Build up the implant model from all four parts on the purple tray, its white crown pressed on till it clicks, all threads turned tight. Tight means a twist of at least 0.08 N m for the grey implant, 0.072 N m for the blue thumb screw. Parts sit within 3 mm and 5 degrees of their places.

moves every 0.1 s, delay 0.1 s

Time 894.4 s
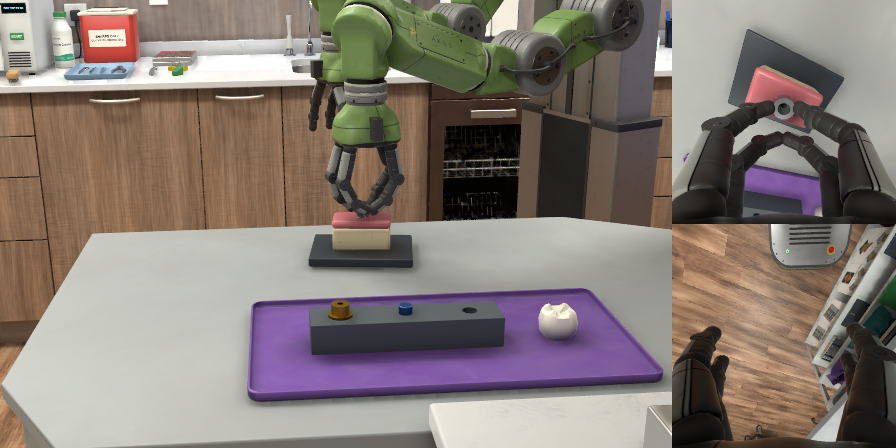C518 R500586651500600500546500411126t518426647i518574647m482574647r482426647e560544696 L509591547500600500597500522016t519516646i518483646m482493642r482504642e573547587

L491499503500559501500
L491499505500559501500
L492499507500559500500
L494500508500559500500
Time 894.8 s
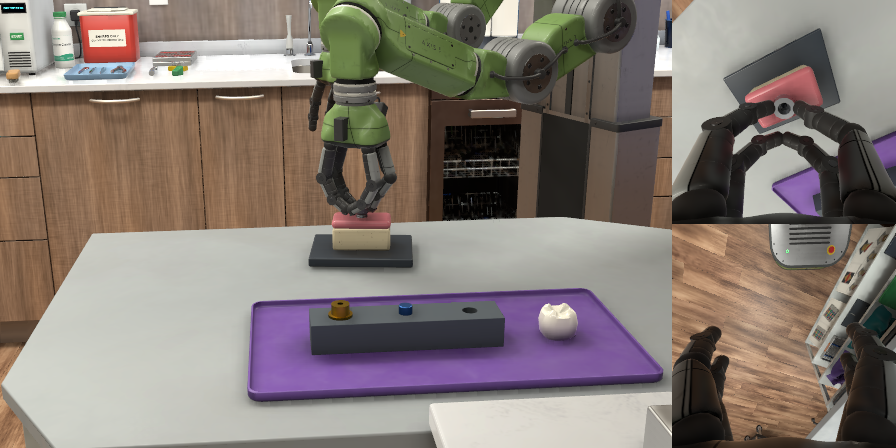C518 R500586651500600500546500411126t518426647i518574647m482574647r482426647e560544696 L506592548500600500581500441016t519516646i518483646m482493642r482504642e570549586

L495500509500559500500
L497499510500559500500e499501503
L499499511500559500500e501499504
L502500511500558501500e502500505
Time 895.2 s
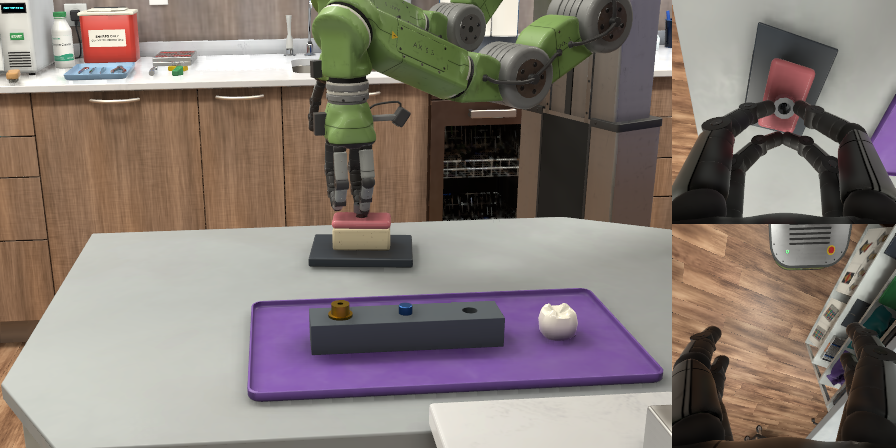C518 R500586651500600500546500411126t518426647i518574647m482574647r482426647e560543696 L504592551500600500509500400016t519516646i518484646m482493642r482504642e568551587

L503500510500558500500e503501505
L505499509500559500500e504500505
Re500501500 L507499508500558500500e506499505
Re499502499 L507500506500549500500e506499504
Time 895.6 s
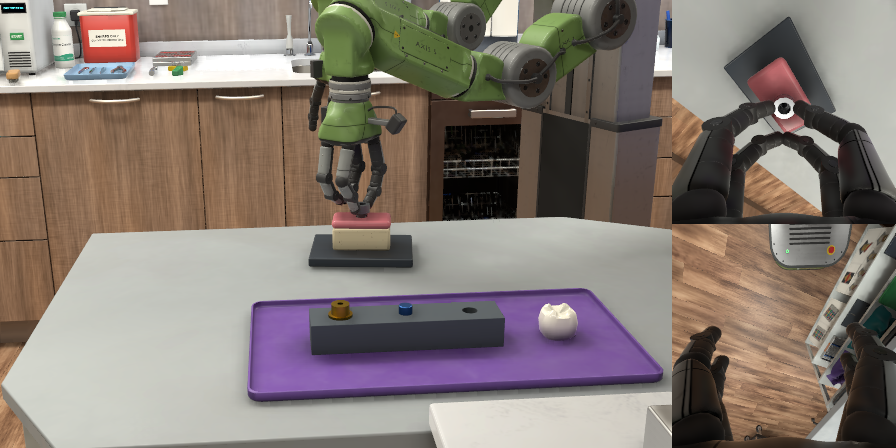C518 R500586651500600500546500411126t518426647i518574647m482574647r482426647e560543696 L505592555500600500431500428016t519516646i518484646m482493642r482504642e570551589

L506500504500537500500
L504499503500522500500
hold
hold
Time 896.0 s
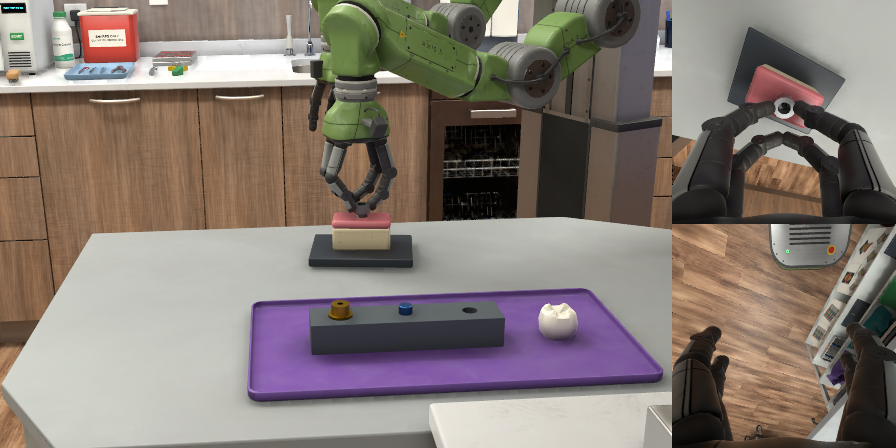C518 R500586651500600500546500411126t518426647i518574647m482574647r482426647e560544696 L507592556500600500406500466016t519516646i518484646m482493642r482504642e572552590

L501499501500500500500
hold
Lt499485494i501519492m500511495r500490495
Lt500494498i500508497m500505498r500496498
L501499501500499500500t500501500i500499500m500499500r500501500
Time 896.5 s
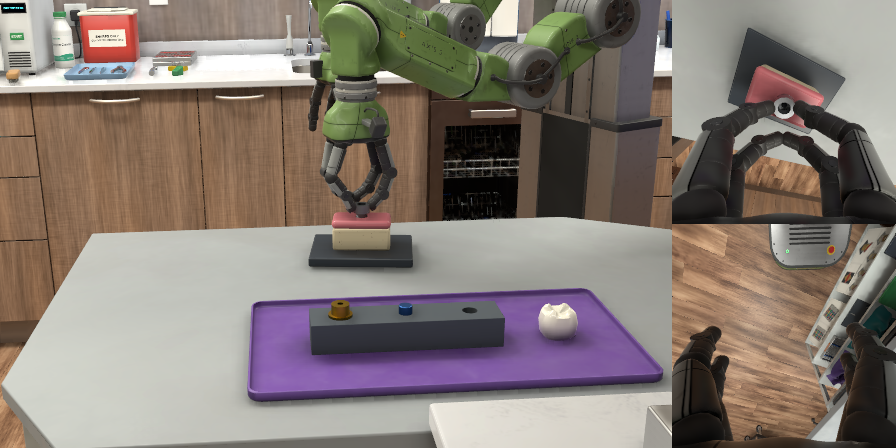C518 R500586651500600500546500411126t518426647i518574647m482574647r482426647e560543696 L507592556500600500406500466017t519516647i518483646m482493643r482505642e572552590

Lt500501500
L501499501500499500500t500501500i500499500m500498500r500501500
L499499500500490500500t500502500i500498500m500498500r500502500
L498500499500479500500t500504499i500496499m500495500r500505500
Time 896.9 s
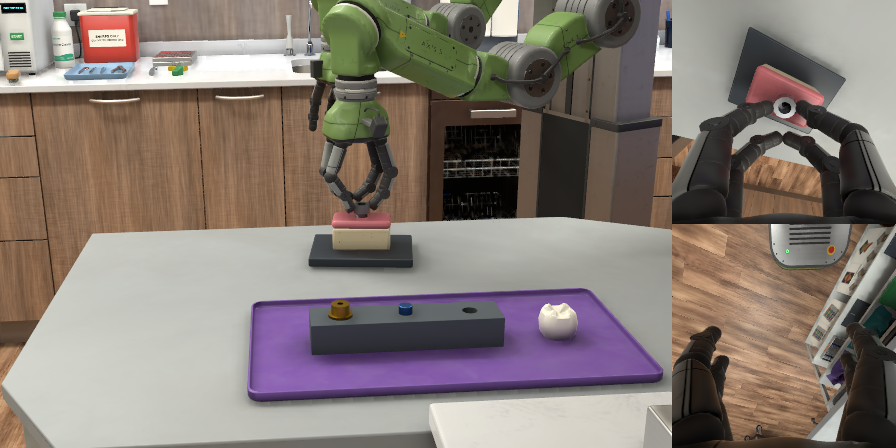C518 R500586651500600500546500411126t518426647i518574647m482574647r482426647e560543696 L507592556500600500407500464021t519519647i518481647m482491643r482506643e572552590

L496500497500463500500t500505499i500495500m500491502r500512502
L495500495500450500500t499503500m500490503r500513503
L496499493500443500500i500499501m500491503r500510503
L497499492500441500500r500506502
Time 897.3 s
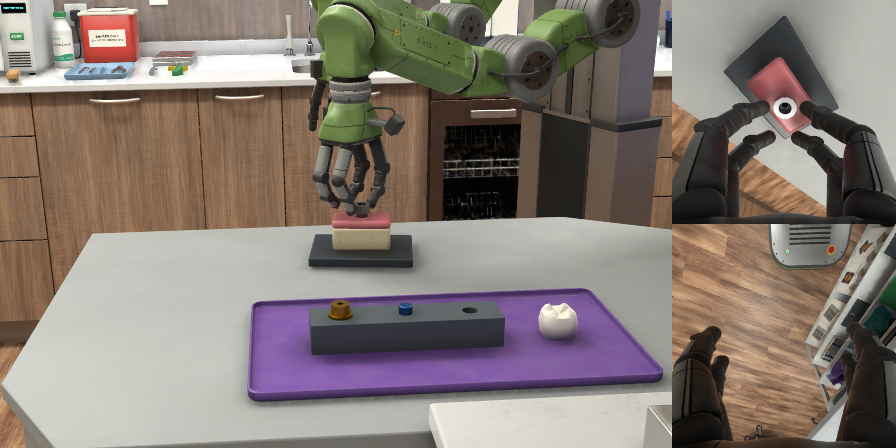C518 R500586651500600500546500411126t518426647i518574647m482574647r482426647e560543696 L505592555501600500442500418030t519523646i518477646m482482645r482518645e571549589

L499499492500441500500m500497501
L501499492499441500500
L503499492499441500500m500499500r500501500
L504499492499441500500m500499500r500501500
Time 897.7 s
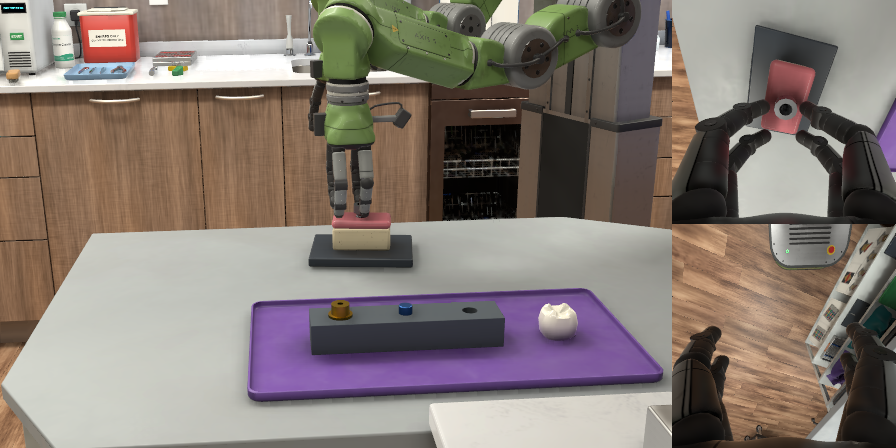C518 R500586651500600500546500411126t518426647i518574647m482574647r482426647e560543696 L504592551501600500524500403030t518523647i518477647m482478646r482522646e570544588

L506499493500441501500
L508499495500441501500
L509499496500441500500
L510499498500441500500
